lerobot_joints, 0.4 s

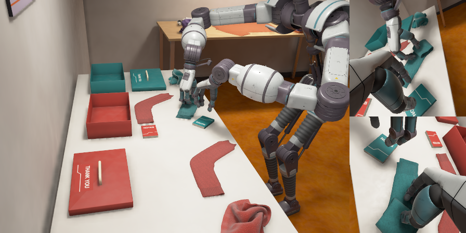R joints 103 43 -96 108 68 -66 33, 649 -97 42, -28 -22 -93, 76 55 -36, 28, tips 21 34 153, 30 82 155, 6 82 154. L joints 78 50 -63 111 79 -60 -18, 650 99 92, 1 -1 -100, -34 94 -1, 41, tips 21 -28 154, 30 -88 155, 6 -89 155. Torso joints 462. Base. Camera 1267 1401 789, -29 -83 -47, -95 32 2
{"right_j1.pos": 102.8, "right_j2.pos": 43.0, "right_j3.pos": -96.1, "right_j4.pos": 107.6, "right_j5.pos": 67.6, "right_j6.pos": -65.6, "right_j7.pos": 33.0, "right_grip.pos": 24, "right_thumb_x.pos": 21.3, "right_thumb_y.pos": 33.8, "right_thumb_z.pos": 153.2, "right_index_x.pos": 30.2, "right_index_y.pos": 82.5, "right_index_z.pos": 154.6, "right_middle_x.pos": 5.6, "right_middle_y.pos": 82.3, "right_middle_z.pos": 154.4, "left_j1.pos": 78.5, "left_j2.pos": 49.6, "left_j3.pos": -62.6, "left_j4.pos": 110.6, "left_j5.pos": 78.9, "left_j6.pos": -59.9, "left_j7.pos": -18.5, "left_grip.pos": 34, "left_thumb_x.pos": 21.1, "left_thumb_y.pos": -27.6, "left_thumb_z.pos": 153.6, "left_index_x.pos": 30.0, "left_index_y.pos": -88.3, "left_index_z.pos": 154.8, "left_middle_x.pos": 6.0, "left_middle_y.pos": -89.0, "left_middle_z.pos": 154.6, "t1.pos": 461.9, "forward.pos": 0.0, "left.pos": 0.0, "turn_left.pos": 0.0}

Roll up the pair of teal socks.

{"right_j1.pos": 100.7, "right_j2.pos": 47.9, "right_j3.pos": -94.3, "right_j4.pos": 113.3, "right_j5.pos": 59.6, "right_j6.pos": -58.5, "right_j7.pos": 36.4, "right_grip.pos": 31, "right_thumb_x.pos": 21.2, "right_thumb_y.pos": 28.2, "right_thumb_z.pos": 153.2, "right_index_x.pos": 30.2, "right_index_y.pos": 88.0, "right_index_z.pos": 154.6, "right_middle_x.pos": 5.6, "right_middle_y.pos": 87.8, "right_middle_z.pos": 154.4, "left_j1.pos": 78.5, "left_j2.pos": 49.6, "left_j3.pos": -62.6, "left_j4.pos": 110.6, "left_j5.pos": 78.9, "left_j6.pos": -59.9, "left_j7.pos": -18.4, "left_grip.pos": 34, "left_thumb_x.pos": 21.3, "left_thumb_y.pos": -27.8, "left_thumb_z.pos": 153.6, "left_index_x.pos": 29.9, "left_index_y.pos": -87.5, "left_index_z.pos": 154.7, "left_middle_x.pos": 6.0, "left_middle_y.pos": -89.1, "left_middle_z.pos": 154.6, "t1.pos": 461.9, "forward.pos": 0.0, "left.pos": 0.0, "turn_left.pos": 0.0}
